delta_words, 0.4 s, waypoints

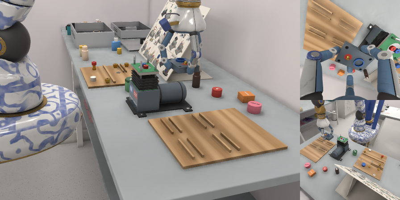R 98 244 793, 1 100 -1, -32 1 95, 60, tips 0 -35 146, 34 19 147, -34 20 147. Base. Camera 406, 1 40 92, 100 -3 0

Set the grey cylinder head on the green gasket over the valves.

R left 46 up 31 away 64 tipaway 0 close 15t500509497i481493494m520494494 B500500500
